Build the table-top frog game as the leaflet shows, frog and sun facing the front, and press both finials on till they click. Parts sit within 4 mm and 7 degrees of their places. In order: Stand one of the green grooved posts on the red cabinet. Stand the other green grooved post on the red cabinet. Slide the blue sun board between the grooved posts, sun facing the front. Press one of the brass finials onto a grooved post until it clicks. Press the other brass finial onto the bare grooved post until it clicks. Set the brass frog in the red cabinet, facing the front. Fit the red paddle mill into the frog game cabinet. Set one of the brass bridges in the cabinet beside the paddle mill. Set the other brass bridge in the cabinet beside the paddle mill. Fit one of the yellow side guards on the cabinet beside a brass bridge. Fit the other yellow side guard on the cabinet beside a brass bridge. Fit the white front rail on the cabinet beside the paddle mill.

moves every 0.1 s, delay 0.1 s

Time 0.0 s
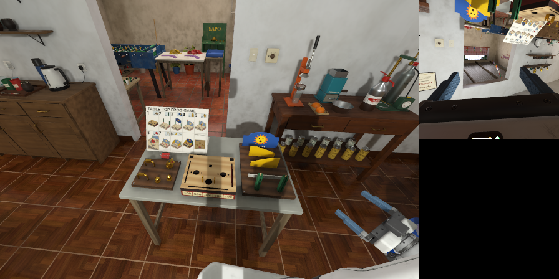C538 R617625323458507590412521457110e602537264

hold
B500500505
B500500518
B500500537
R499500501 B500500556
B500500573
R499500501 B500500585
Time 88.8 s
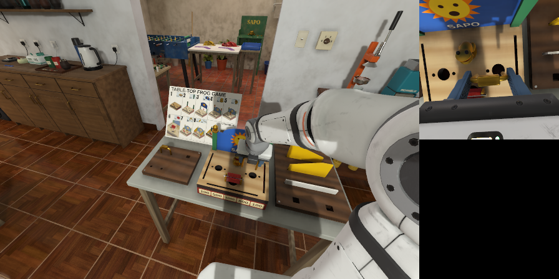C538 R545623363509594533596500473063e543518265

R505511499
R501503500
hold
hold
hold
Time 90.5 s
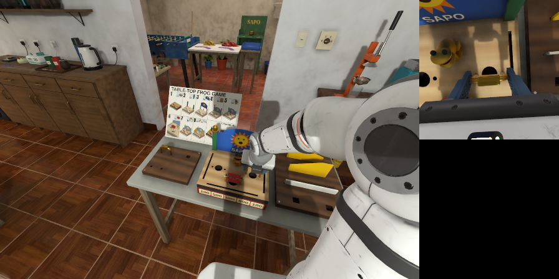C538 R548633362511594533596499472063e543518271

R500505499
R500504499
R500505500
R500505500
R500505499
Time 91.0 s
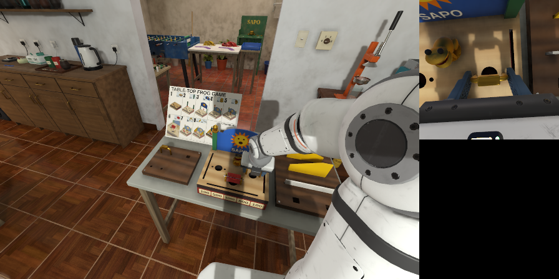C538 R548636362511594533596499472063e543519273

R500504499
hold
R500500500499500500500
hold
hold
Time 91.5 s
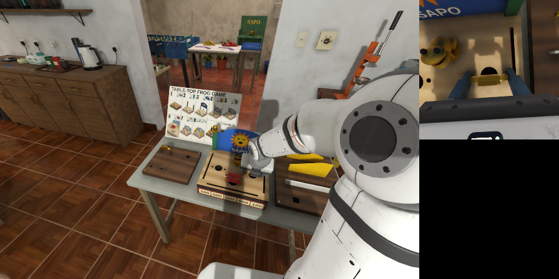C538 R548638362511594533596499472063e543519275

R500500500500500500513
R500499500
hold
R500498500
R500493500
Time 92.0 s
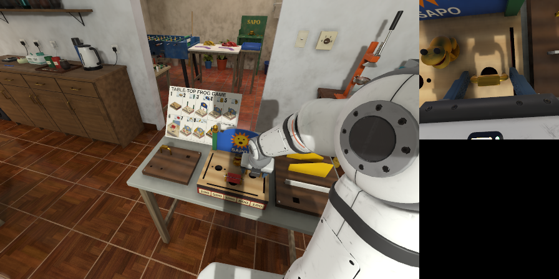C538 R548638362511594533596499472076e543519275

R500487500
R500479500
R499472500
R493469499
R484471498500500500510
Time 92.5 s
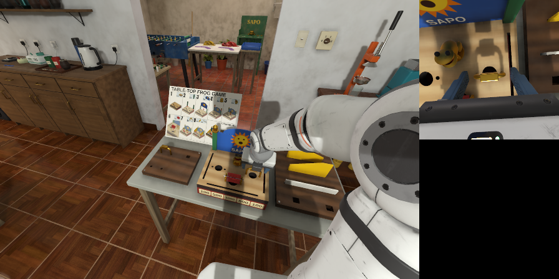C538 R548629362511594533596499472076e543518268

R470476499
R459483500
R452490502
R450495503
R450499506
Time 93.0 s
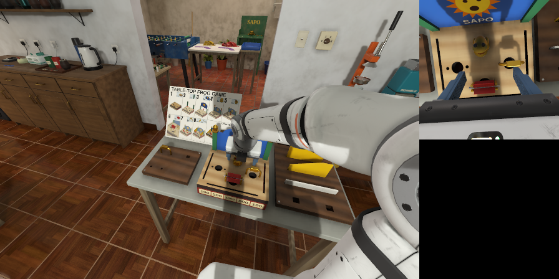C538 R530617362511594533596498472086e542518263

R450502508
R451504510
R451504512
R452505514
R452507516
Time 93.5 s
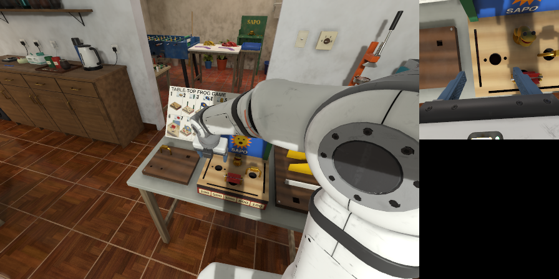C538 R503618367511594533596498472086e534519274

R453508518
R454508519
R455508521501499501500
R456509522
R457510524
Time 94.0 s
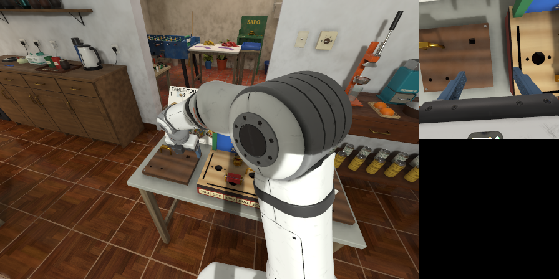C538 R478622377511594533596499472086e520526290

R458511526
R460511527
R461512528
R464513529
R469515529
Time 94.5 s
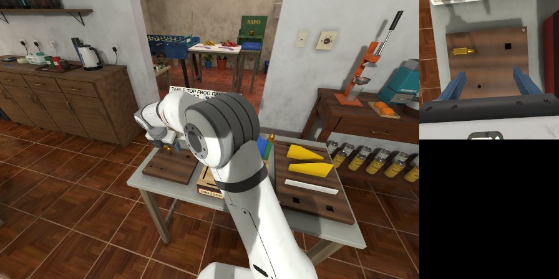C538 R455628392511594533596499472086e504539305

R478514524
R487512516
R495507508
R499502503
hold
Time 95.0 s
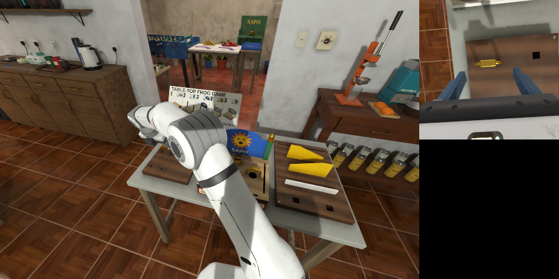C539 R444635402511594533596499472086e495551315

hold
R501508503501500500500
R502517507
R503524510
R503525510
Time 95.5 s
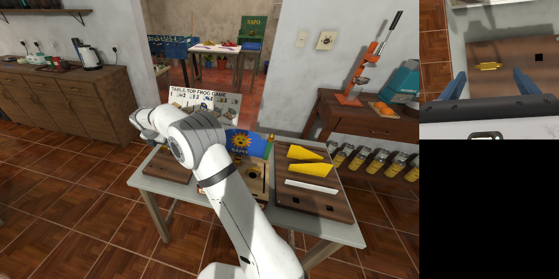C538 R445639404510593535596499472086e495553316

R502520508
R501513505501501500460
R501506503501501500460
R500503501500500500460
R500501500500500500460
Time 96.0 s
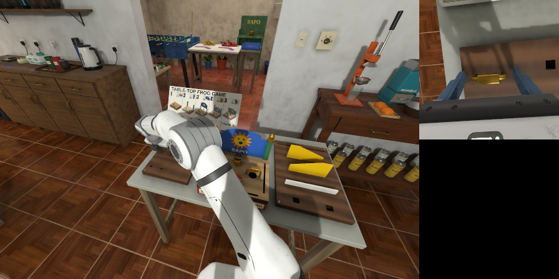C538 R446648408511593535596500472082e493558320

R500500500500500500460
R500499500500500500460
R500499500500500500490
R500499500500500500490
R500499500500500500490
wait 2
R500495499
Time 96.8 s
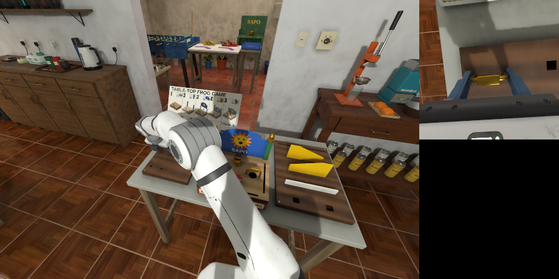C538 R446649408511593535596499472063e493558320

R500490499
R500484500
R501481499
R507480496
R515480492
